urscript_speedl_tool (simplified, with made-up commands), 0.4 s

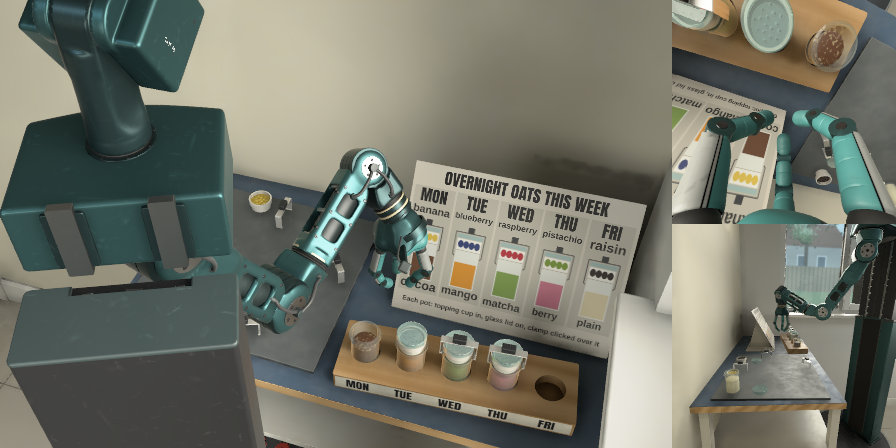R 91 1062 952, 1 100 -1, -88 1 48, 26, tips 0 -22 152, 18 10 152, -18 11 152. Base. Camera 2012, -2 70 72, 100 2 0

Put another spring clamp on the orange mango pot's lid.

speedl(in_tool([-0.088, 0.216, 0.045, 0.00, -0.02, 0.42]), a=5)
rq_move(206)
set_thumb([0.000, 0.003, 0.000])
set_index([-0.004, -0.004, -0.001])
set_middle([0.004, -0.004, -0.001])
set_base([0.000, 0.000, 0.000])
